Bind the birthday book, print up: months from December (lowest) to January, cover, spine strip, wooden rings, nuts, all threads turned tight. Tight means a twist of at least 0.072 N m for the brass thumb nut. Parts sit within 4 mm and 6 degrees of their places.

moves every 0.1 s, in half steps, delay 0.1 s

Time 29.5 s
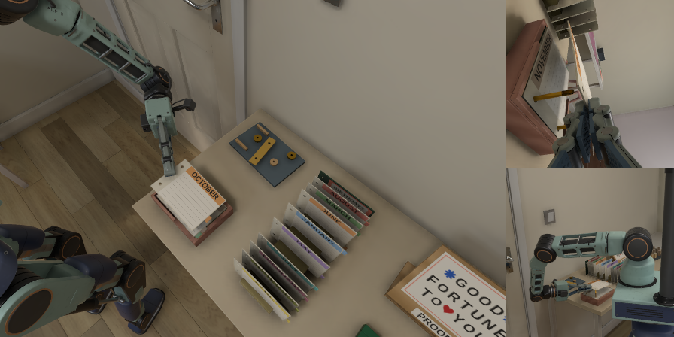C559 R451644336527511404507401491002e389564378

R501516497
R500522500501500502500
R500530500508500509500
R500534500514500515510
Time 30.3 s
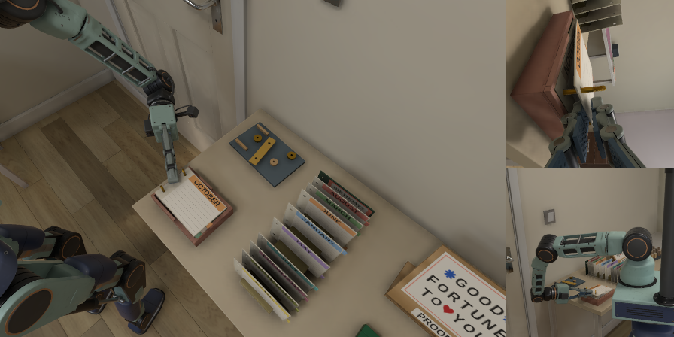C559 R451651336525519405514402484008e392565377

R495496522
R490488541502500499500
R488460542504500491500
R493432527510498482500
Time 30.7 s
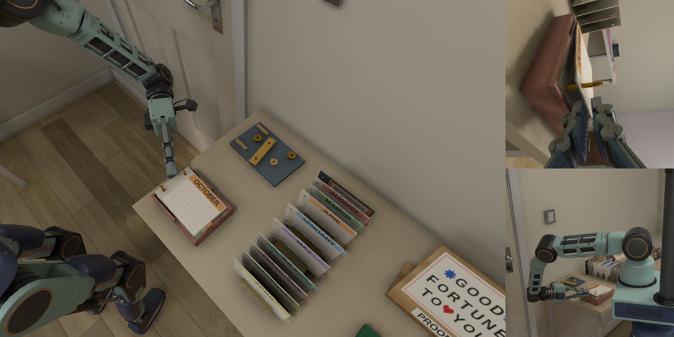C559 R450649341525520405513402483008e391565377

R505430504515498475500e461420512
R518448480517498471500e465434507
R530470465517498471500
R537486457519498470500
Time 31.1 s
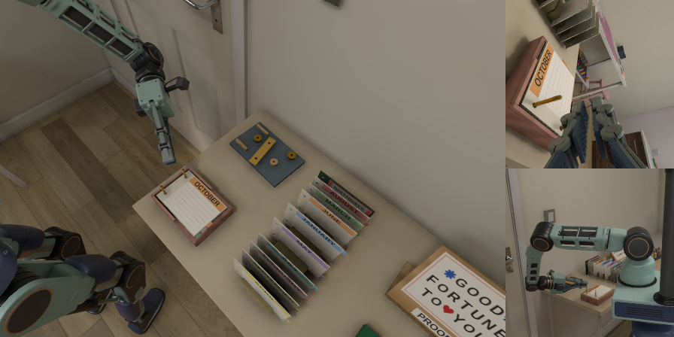C559 R452636341531525408495404472008e384550379

R538496454521498469500
R538498451522498470500
R538500451523498472500
R540500450523500472500
